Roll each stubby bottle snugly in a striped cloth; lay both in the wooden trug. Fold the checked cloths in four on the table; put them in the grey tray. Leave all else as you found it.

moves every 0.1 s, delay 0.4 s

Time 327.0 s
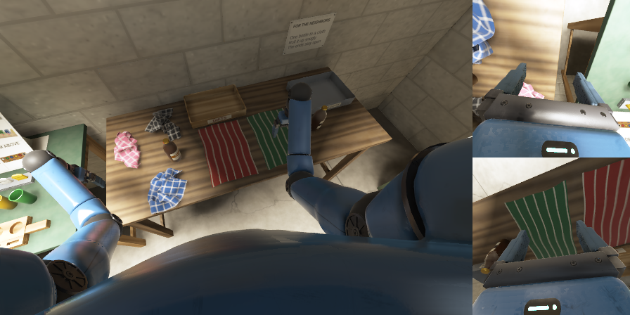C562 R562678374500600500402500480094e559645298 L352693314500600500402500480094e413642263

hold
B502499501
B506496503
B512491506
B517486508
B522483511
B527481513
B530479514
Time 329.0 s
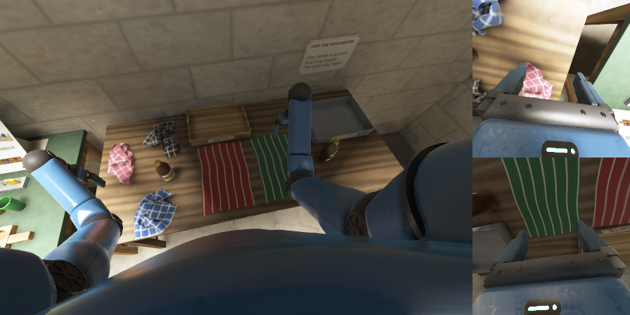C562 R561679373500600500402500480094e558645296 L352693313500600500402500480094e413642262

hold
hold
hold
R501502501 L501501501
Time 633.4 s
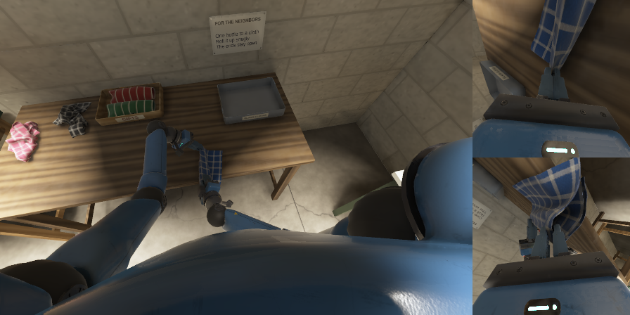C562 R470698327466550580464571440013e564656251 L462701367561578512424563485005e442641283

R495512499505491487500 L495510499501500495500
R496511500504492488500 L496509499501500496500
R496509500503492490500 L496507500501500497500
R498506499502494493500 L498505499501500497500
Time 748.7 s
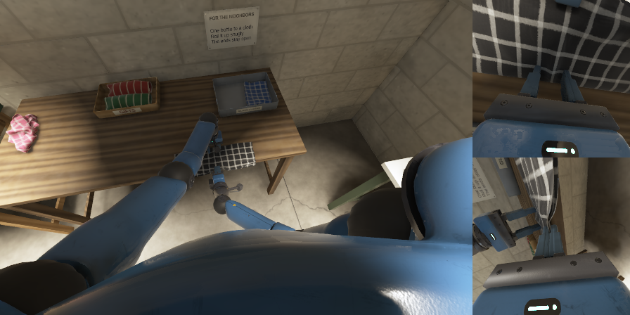C562 R482713347482543589508590458003e555657255 L477713372500600500402500480042e463628298

hold
L499503499500500500493
hold
hold
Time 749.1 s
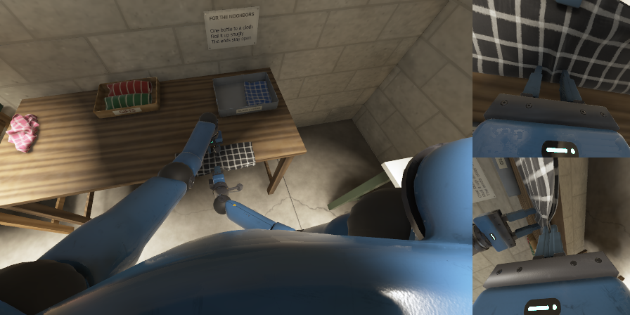C562 R482713346482543589508590458003e555657255 L477713372500600500402500480037e463628298

L500503499499500500493
hold
L500503500500500500500
hold
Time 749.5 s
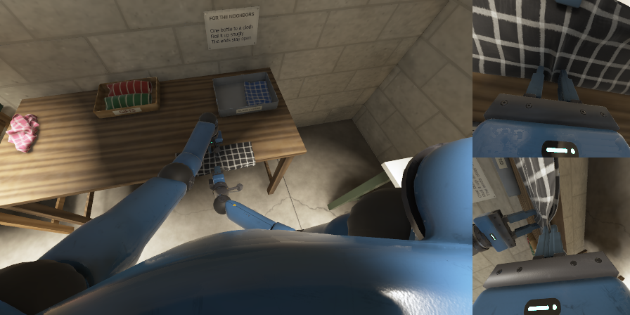C562 R482713346482543589508590458003e555657255 L477713372500600500402500480030e463629297

L500503499500500500493
hold
hold
hold
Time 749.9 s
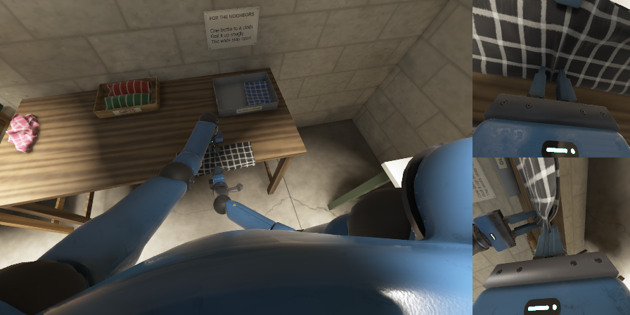C562 R482713346482543589508590458003e555657255 L477713372500600500402500480024e463628298

L499503499500500500493
hold
hold
hold
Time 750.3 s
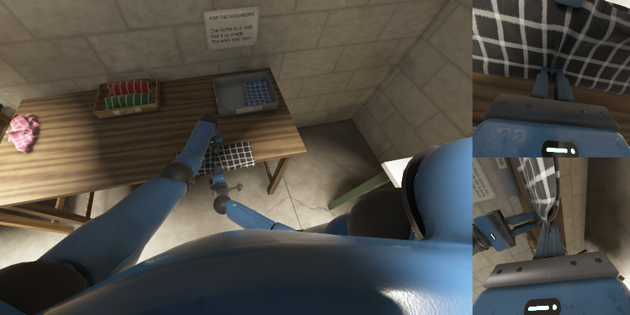C562 R482713346482543589508590458003e555657255 L477713372500600500402500480018e463628298

L500503499499500500496
hold
L500503500500500500500
hold
L500503499500500500497
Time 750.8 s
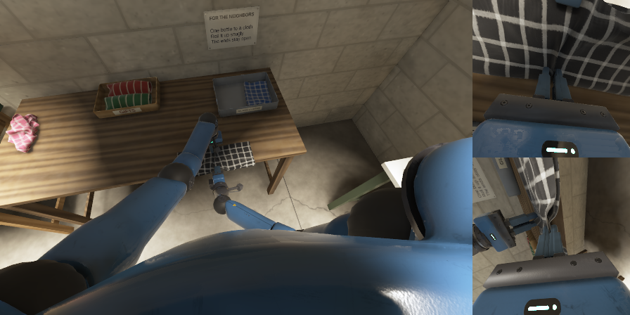C562 R482713346482543589508590458003e555657255 L477713372500600501402500480012e463629297

hold
hold
hold
L500503499500500500497
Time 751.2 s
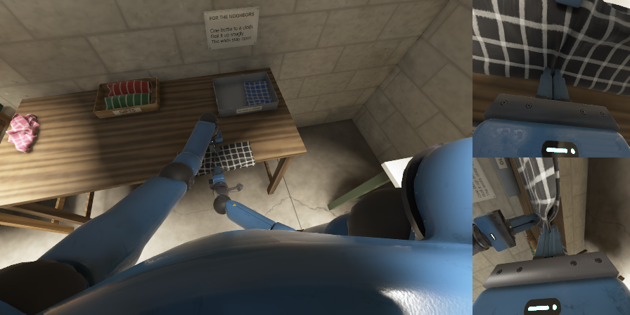C562 R482713346482543589508590458003e555657255 L477713372500600500402500480007e463628298

hold
hold
hold
hold
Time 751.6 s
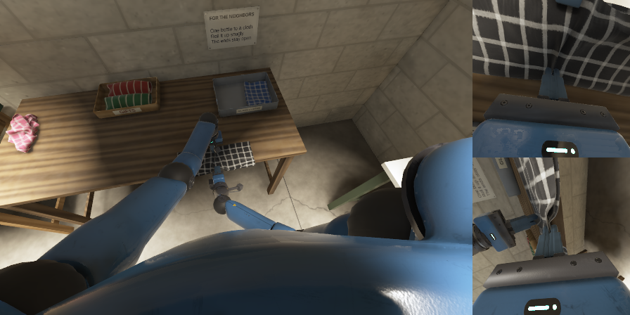C562 R482713346482543589508590458003e555657255 L477713372500600500402500480002e463628298

hold
R501501500 L500502499
R501499500 L500500499
R502495500 L501497500
R502490500 L502494500
R502487500 L503490500
R503486499 L503489500
R503485499 L502489500
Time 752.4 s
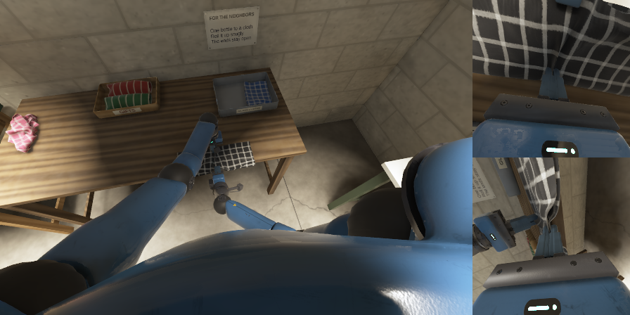C562 R483712346482543588508590458003e556657255 L477713372500600500402500480002e463629297

R503485500 L502489500
R503486500 L503489501
R503487499 L503489501
R502487499 L502490500
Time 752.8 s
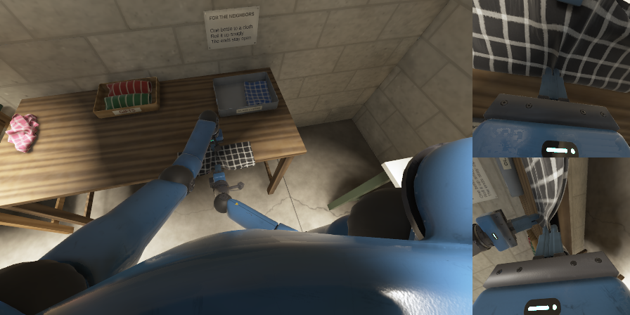C562 R484707346482544588509590457003e558657253 L478709372500600500402500480002e464630295

R502489499 L502491500
R502492499 L501494500
R501495499 L501497500
L500499500
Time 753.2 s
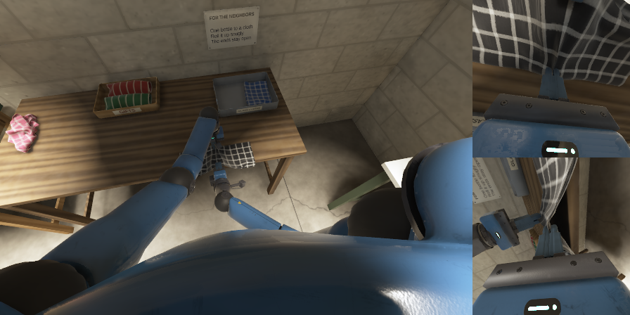C562 R485701346482543588509590457003e561656251 L479704372500600500402500480002e464631295

hold
hold
hold
R502497500 L502497501
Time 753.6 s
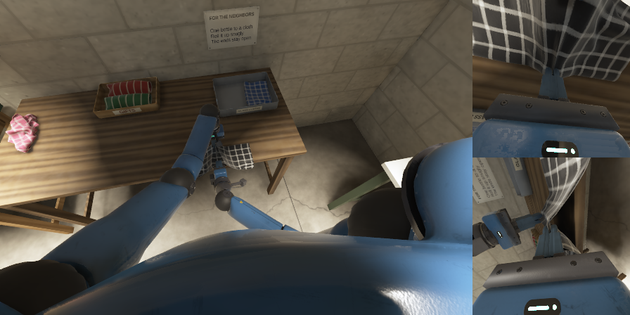C562 R486697346482543588509590457003e562656251 L480702372500600500402500480002e464631294

R504493500 L504494501
R506488500 L506488501
R509483501 L509483502
R511478501 L511479503
R513476501 L512476503
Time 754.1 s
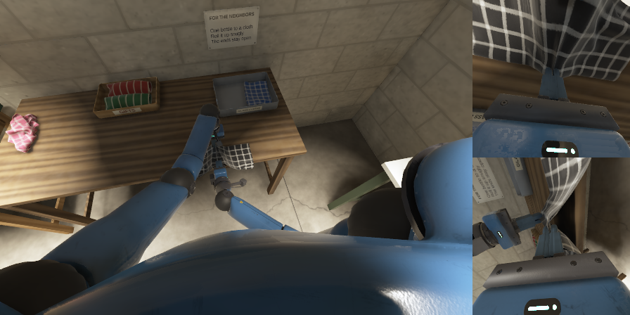C562 R486697346482543588509590457003e562656250 L480701372500600500402500480002e464631294

R513475502 L513475503
R514475502 L513475503
R513476501 L513476503
R513476501 L513476503
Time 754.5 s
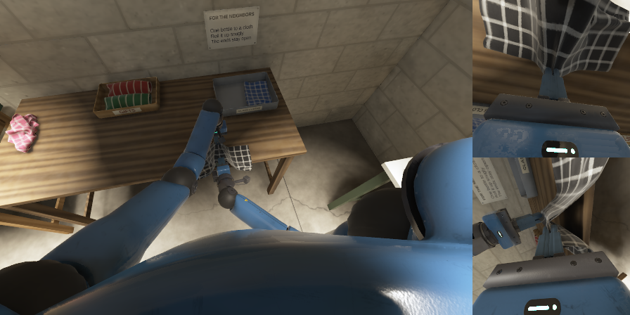C562 R490690346482544588509590457003e565656248 L484694373500600500402500480002e466630295

R513477501 L513477503500500499500
R513478502 L512478503
R512479502 L511479504501500499500
R511480501 L511480503501500498500
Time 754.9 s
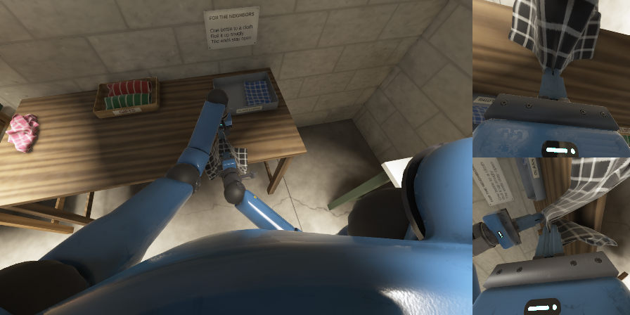C562 R495679347482544588508590457003e568656245 L490683374500600500402500480002e469628296

R508482500500500499500 L508482502501500498500
R504485500500499498500 L503485502501500498500
R496490499500498498500 L495490500501500497500
R488496497501498497500 L488495499501500496500
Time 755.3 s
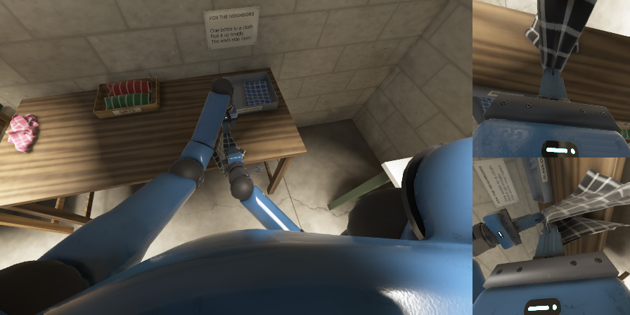C562 R501669349482543588509590457003e569655242 L495674375501600500402501480002e471625299

R482500495501497495500 L482500497501500495500
R478503495501496495500 L478503496501500494500
R477505495501495494500 L477506497502500494500
R477507494501494493500 L478508496502500494500
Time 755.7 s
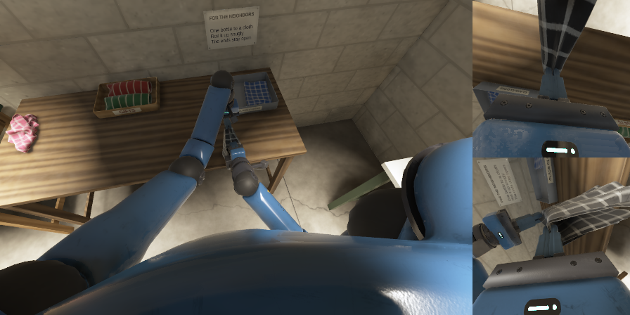C562 R502663349481544588511590458003e568655242 L496667375505600501402505480002e471624299

R478509494501493492500 L478509496501500494500
R478511495502493490500 L478511497501500493500
R477512495502492490500 L479512497502500493500
R477513494501492490500 L479512497502499493500
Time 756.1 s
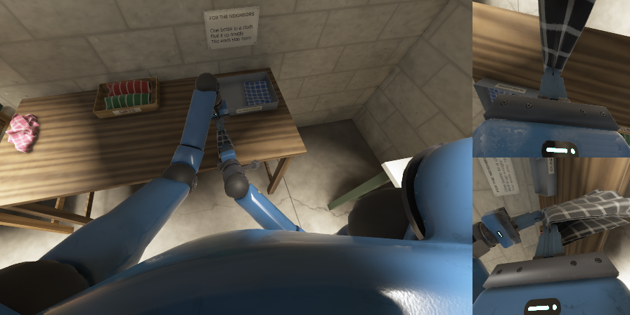C562 R494664347480544588521589460003e566656246 L488668373513599503403514480002e465629296

R478514494502492489500 L479513497502499493500
R478515495502492488500 L479514496502500492500
R479516495502491488500 L481515497502500492500
R480517495503490487500 L482517497502500492500
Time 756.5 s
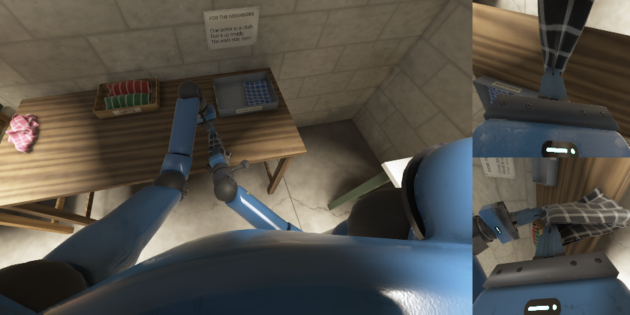C562 R484669345477544587537586466003e562656250 L479673371523597504405524481002e457634292

R481518495504490487500 L483517498503500492500
R481518495503490487500 L483517497502500492500
R482519495503490486500 L483517498502499492500
R482519495503490486500 L484518498502499492500
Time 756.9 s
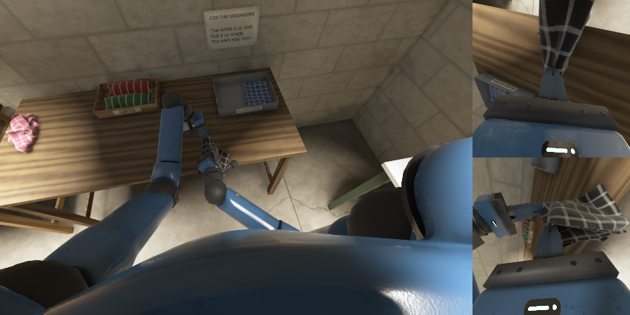C562 R475675343475546585555579474003e558657253 L470679370534594506408535481002e451638287

R483520495503491487500 L485518498502500492500
R484520495503491487500 L486518498503500492500
R485520495503491487500 L487518498503499492500
R486520495504491488500 L488517499502499492500
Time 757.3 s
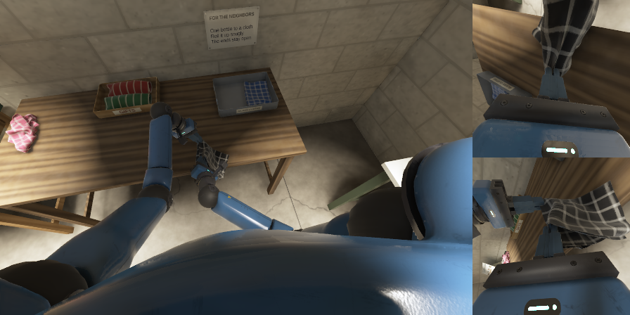C562 R467683342472546584573567487003e554657255 L463686368545589509413546482002e445640284

R486520496504490488500 L488517499502500493500
R487520496503491488500 L488517499502500493500
R488519496502492488500 L489516499502499493500
R488518496503492489500 L490515499502499494500
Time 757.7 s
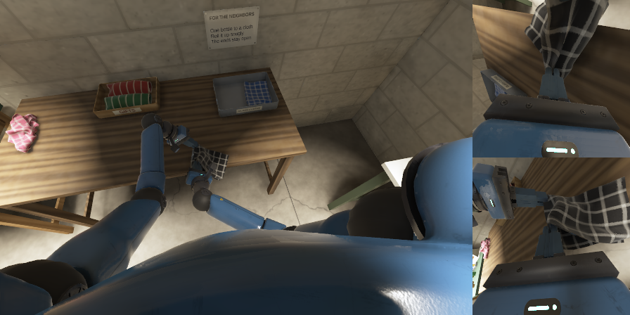C562 R460692340471547583586552501003e549656257 L457694367556582511419557484002e441641282

R488517497503492490500 L491515499502499494500
R490517497502492490500 L491514500502499494500
R491515497502493491500 L492513500502500495500
R493513497502494493500 L493511500501500496500
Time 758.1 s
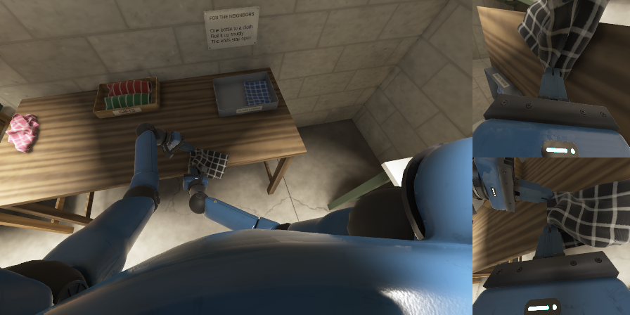C562 R454700339469548582593535515003e544656259 L452702366565575512426566485002e436639284

R494510498501495495500 L495507500
R496506498500497497500 L497504500501499499500
R499503498
R500501498500499499500
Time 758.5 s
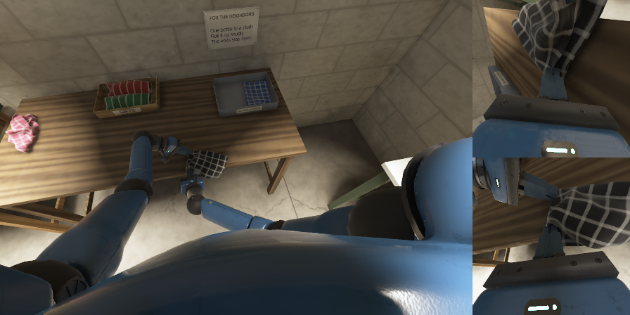C562 R450707339467549581594520526003e540655261 L449708365571569514432572487002e431634288

L500501500500500500500
hold
hold
hold
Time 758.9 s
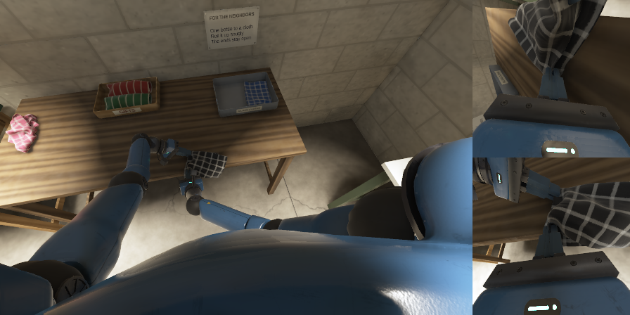C562 R448710339466549580594515530003e538654262 L447710365573567515434574487002e429631291

R501499499499501501500 L501499501
R503496499498502503500 L503496502500500502500
R507491499497504506500 L507491502499500504500
R511486500497506509500 L510487502499499506500
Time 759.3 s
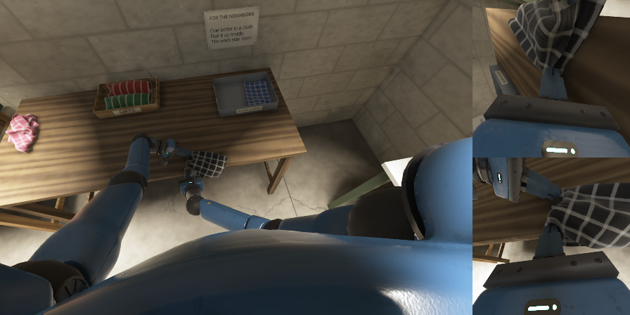C562 R448710339466549580594515531003e538654262 L447710365573567514434574487002e429631292

R513481500496508512500 L512483503499499507500
R515479500495509513500 L513481503499500508500
R515479501496509513500 L513480503499500509500
R515480501496509513500 L514480503499499508500
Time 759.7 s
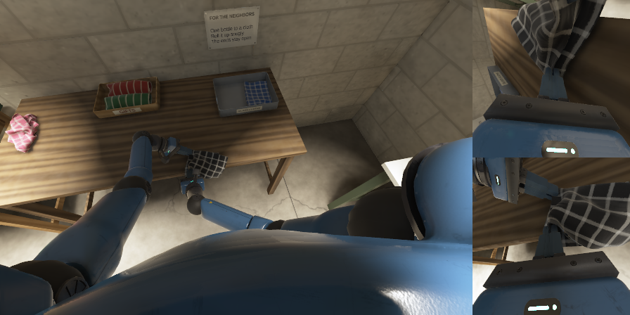C562 R451707339467549580594522526003e540655261 L449708365570570513431571486002e432634289

R516479501495510514500 L514480504499499508500
R516479502495510514500 L514481504499500508500
R516480502496509514500 L515480504498500508500
R516479502496509514500 L515480504498500508500
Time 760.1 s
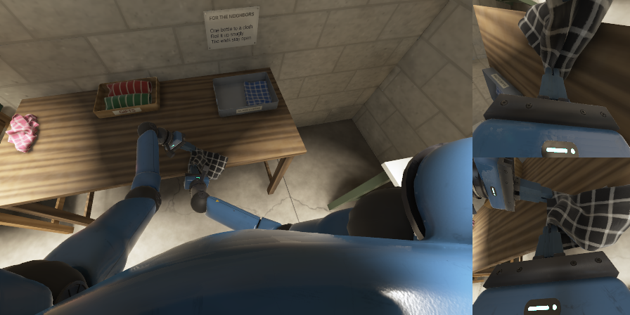C562 R457698340468548582591541511003e546656259 L454699366560579512423561485002e438640283

R517479502495510513500 L515480504499500508500
R517479502496510513500 L515481504499499508500
R518480502496509514500 L516481504499499509500
R518481503496509514500 L517482504499500509500
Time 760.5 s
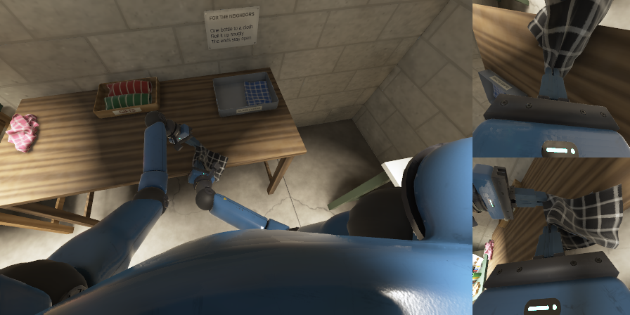C562 R464688341470547583581559496003e552656256 L461691368550586510416551483002e443641283

R520482503497509513500 L519482504499500509500
R521481503497509512500 L520482504498500509500
R521481503497509513500 L520483504498500509500
R522482504497510513500 L520483505499500508500
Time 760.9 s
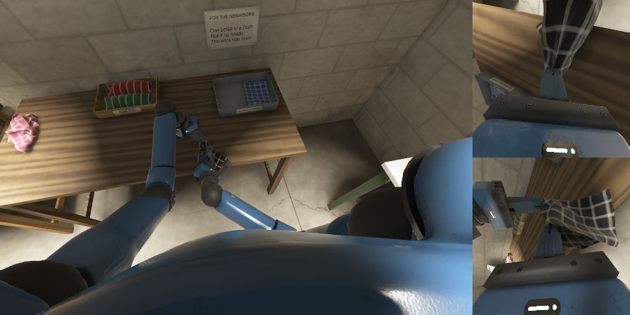C562 R472679343472547584565573481003e557657254 L468683369539592508410540482002e448640285

R522483504497509512500 L520484505499500508500
R522484504498508511500 L520485504498500508500
R523486504498508510500 L521487504498499508500
R524488504498508509500 L523488505499500508500
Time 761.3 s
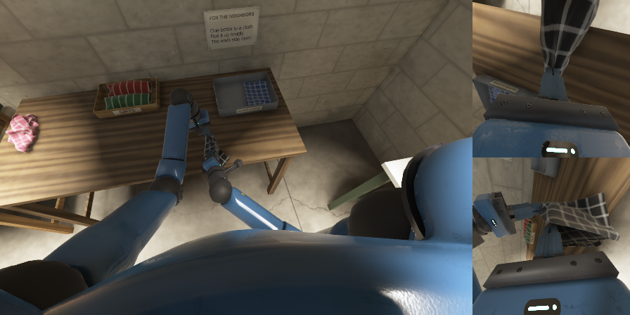C562 R481671344475545586547583470003e561656251 L476675371527596505406527481002e454636289

R525489505499507508500 L524489505499500507500
R525490504499506507500 L524490505499500506500
R522492504500505506500 L521492504500500505500
R518493503500504505500 L518493504500500504500
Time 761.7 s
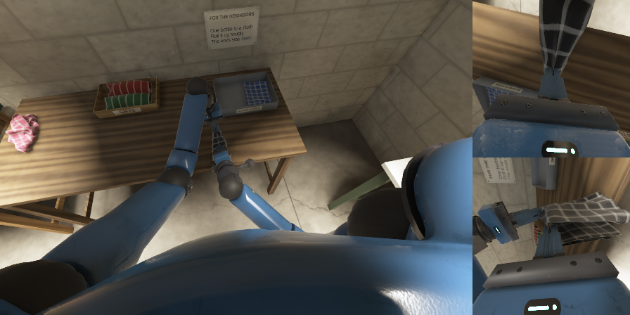C562 R491665346478545587528588461003e565656248 L485669373515599503403515480002e462631294

R513494502500503503500 L512495503499500503500
R508496501500503502500 L507496502500500502500
R504499500
hold
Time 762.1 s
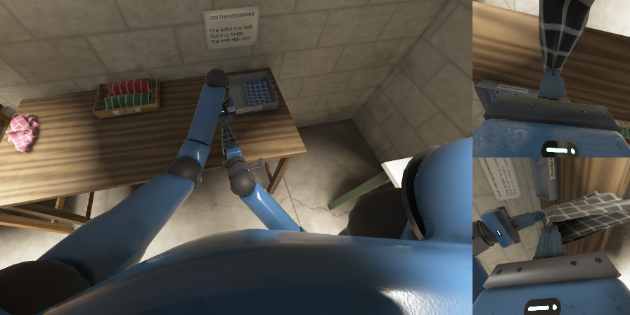C562 R501661349481544588516590459003e567655244 L495665375506600501402506480002e469625299

hold
hold
B505496500
B514490500
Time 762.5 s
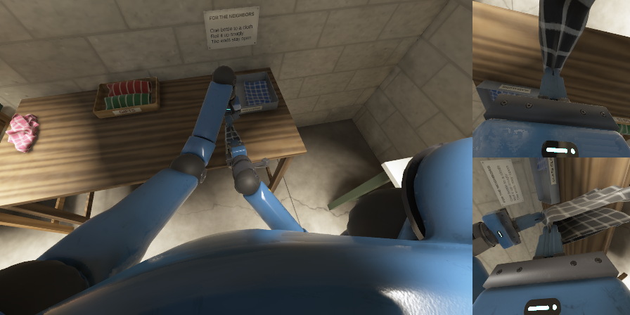C562 R504660349482543588512590458003e568655242 L498664376504600501402504480002e473622300

B521486500
R502502505499500500500 L502503505 B523484500
B520486500
B512491500
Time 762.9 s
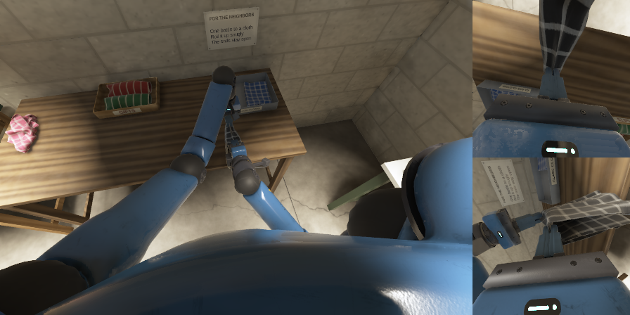C562 R504659350483543589512590459003e569655243 L499663376504600501402504480002e473622301

hold
L497495493501500500500
hold
hold
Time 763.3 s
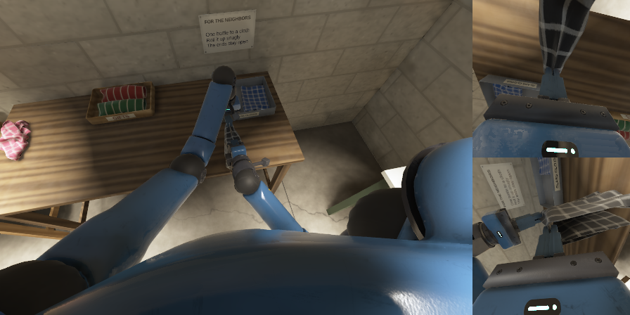C562 R503660348482544588512590457003e567655239 L498665375504600500402504480002e471622297

hold
hold
hold
R500499498
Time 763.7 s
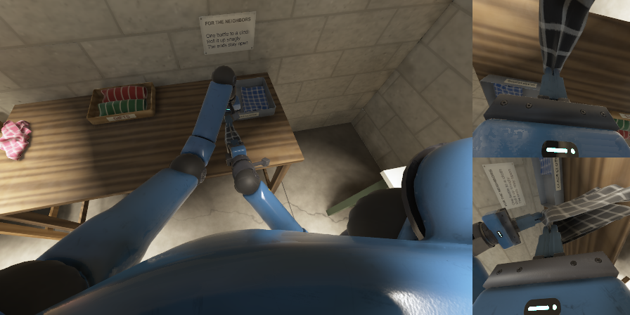C562 R504659350483543589512590458003e569655244 L499663376504600501402504480002e474622303

hold
hold
R500500500
hold
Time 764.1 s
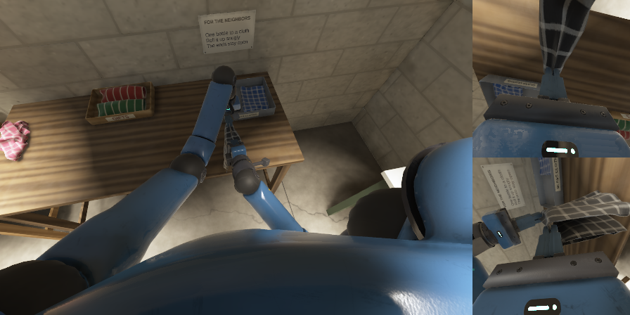C562 R504660349482544588512590458003e568655241 L498664375504600500402504480002e472622299

hold
hold
L500499499
hold
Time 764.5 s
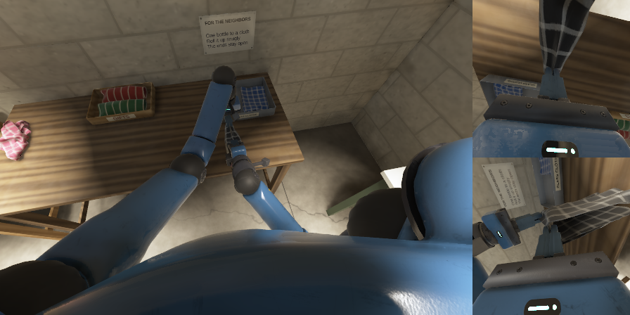C562 R504660350483544588512590458003e568655243 L498664376504600501402504480002e473622301

hold
hold
hold
hold
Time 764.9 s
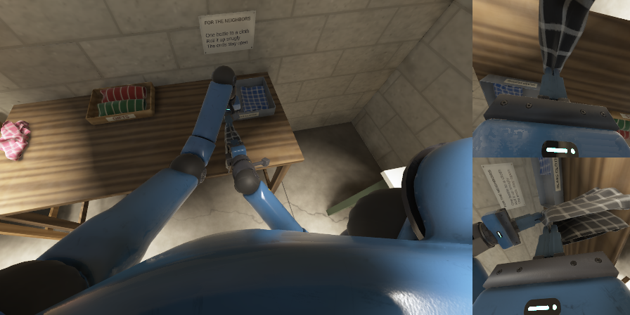C562 R504660349482544588512590458003e568655242 L498664376504600501402504480002e473622300

hold
R500499499
hold
hold
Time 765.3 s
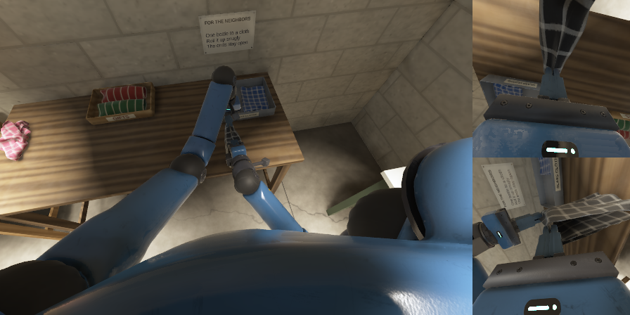C562 R504660349483544588512590458003e568655242 L498664375504600501402504480002e473622300

hold
hold
hold
hold
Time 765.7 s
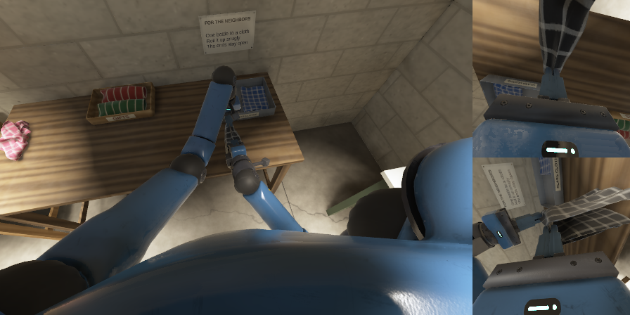C562 R504660349483544588512590458003e568655242 L498664376504600501402504480002e473622301

hold
hold
hold
hold
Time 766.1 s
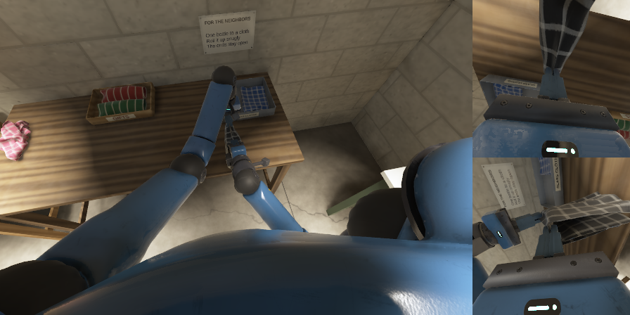C562 R504660349483544588512590458003e568655242 L498664376504600501402504480002e473622300

hold
hold
hold
hold
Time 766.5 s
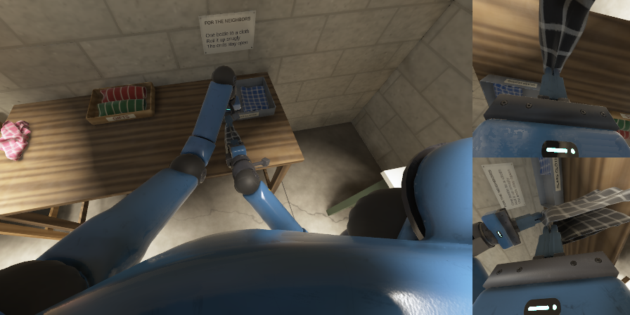C562 R504660349483544588512590458003e568655242 L498664376504600501402504480002e473622300

hold
hold
hold
hold
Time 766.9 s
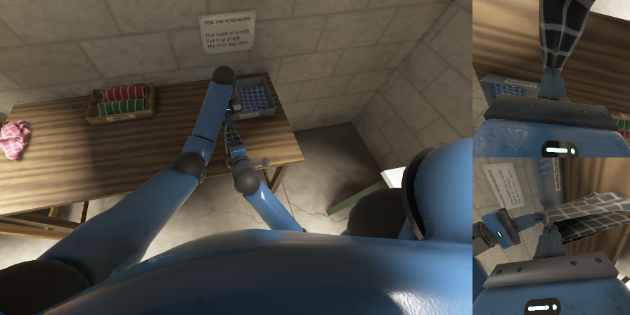C562 R504660349483544588512590458003e568655242 L498664376504600501402504480002e473622300

hold
hold
hold
hold
